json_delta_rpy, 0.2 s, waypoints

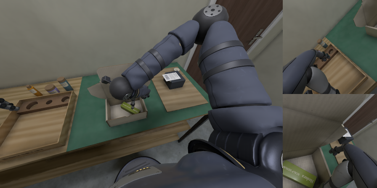R 414 -128 127, 2 -5 -100, 59 -80 5, 96, tips 15 -11 123, 24 103 125, 7 105 126, -10 40 65, -22 39 58. L 399 350 243, 0 0 -100, -94 34 0, 96, tips 15 12 123, 23 -106 124, 6 -106 125, -10 -40 66, -21 -40 59. Base. Camera 122 -27 529, 61 -24 -76, -37 -93 0

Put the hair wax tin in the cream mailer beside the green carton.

{"right": {"position": {"x": -2.9, "y": -50.8, "z": 12.2}, "rotation": {"roll": -1.5, "pitch": 0.4, "yaw": -1.0}, "thumb": {"thumb_x": 0.1, "thumb_y": -0.8, "thumb_z": 0.2}, "index": {"index_x": 0.0, "index_y": 1.7, "index_z": -0.4}, "middle": {"middle_x": -0.1, "middle_y": 0.3, "middle_z": -0.1}, "ring": {"ring_x": 0.0, "ring_y": 0.2, "ring_z": 0.6}, "little": {"little_x": 0.7, "little_y": 0.4, "little_z": 1.4}}, "left": {"position": {"x": 0.1, "y": -0.6, "z": -0.2}, "rotation": {"roll": 0.1, "pitch": 0.0, "yaw": 0.0}, "thumb": {"thumb_x": 0.0, "thumb_y": -0.3, "thumb_z": 0.1}, "index": {"index_x": -0.6, "index_y": -0.1, "index_z": 0.0}, "middle": {"middle_x": -0.4, "middle_y": 0.0, "middle_z": 0.0}, "ring": {"ring_x": -0.1, "ring_y": 0.1, "ring_z": -0.2}, "little": {"little_x": 0.2, "little_y": 0.0, "little_z": 0.0}}}
